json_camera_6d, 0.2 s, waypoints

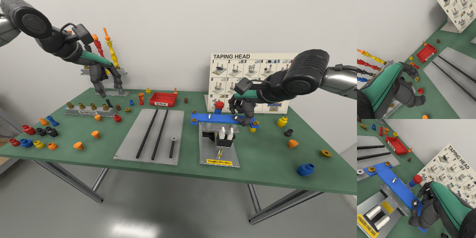R 205 -1 423, 2 76 65, -15 -64 76, 19, tips 17 23 107, 17 71 108, 6 43 74, -10 40 65, -21 39 59. L -245 -107 428, 1 77 64, -29 62 -73, 56, tips 15 -11 125, 24 -82 126, 6 -82 125, -10 -40 66, -22 -39 59. Base. Head 7 31. Camera 408, -2 -76 -65
{"right": {"position": [0.205, -0.001, 0.423], "rotation": [-0.989, 0.110, -0.098, -0.146, -0.637, 0.757], "gripper": 0.019, "thumb": [0.017, 0.023, 0.107], "index": [0.017, 0.071, 0.108], "middle": [0.006, 0.043, 0.074], "ring": [-0.010, 0.040, 0.065], "little": [-0.021, 0.039, 0.059]}, "left": {"position": [-0.245, -0.107, 0.428], "rotation": [0.958, 0.174, -0.226, -0.285, 0.619, -0.732], "gripper": 0.056, "thumb": [0.015, -0.011, 0.125], "index": [0.024, -0.082, 0.126], "middle": [0.006, -0.082, 0.125], "ring": [-0.010, -0.040, 0.066], "little": [-0.022, -0.039, 0.059]}, "base": [0.000, 0.000, 0.000], "head": [0.121, 0.540]}

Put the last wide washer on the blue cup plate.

{"right": {"position": [0.198, -0.019, 0.407], "rotation": [-0.990, 0.104, -0.092, -0.137, -0.638, 0.758], "gripper": 0.019, "thumb": [0.017, 0.023, 0.107], "index": [0.017, 0.070, 0.108], "middle": [0.006, 0.043, 0.074], "ring": [-0.010, 0.040, 0.066], "little": [-0.021, 0.039, 0.059]}, "left": {"position": [-0.245, -0.107, 0.428], "rotation": [0.958, 0.173, -0.227, -0.285, 0.619, -0.732], "gripper": 0.057, "thumb": [0.015, -0.011, 0.125], "index": [0.024, -0.082, 0.126], "middle": [0.006, -0.082, 0.125], "ring": [-0.010, -0.040, 0.066], "little": [-0.021, -0.039, 0.059]}, "base": [0.000, 0.000, 0.000], "head": [0.121, 0.540]}
